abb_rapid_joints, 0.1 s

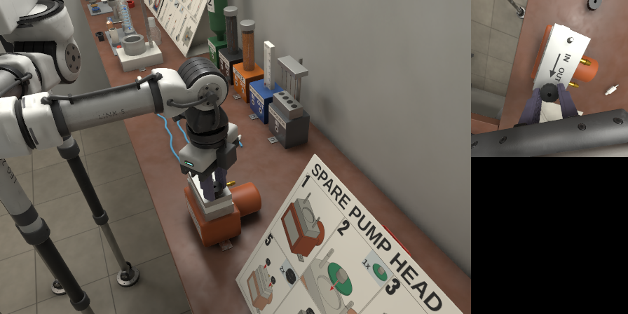R joints 99 101 -87 118 101 -88 57, 571 -267 148, 0 0 -100, 60 80 0, 28. Torso joints 629. Base. Camera 601 -773 662, 2 75 -66, 100 -7 -5
MoveAbsJ [98.9,100.6,-86.6,118.3,101.0,-87.9,56.6], vmax, fine, tool0;
g_MoveTo 28.2;
Set_torso [629.0];
Set_base [0.0,0.0,0.0];

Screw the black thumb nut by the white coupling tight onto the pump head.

MoveAbsJ [98.9,102.2,-87.8,118.0,102.5,-86.5,85.5], vmax, fine, tool0;
g_MoveTo 19.8;
Set_base [-0.2,-0.1,0.0];
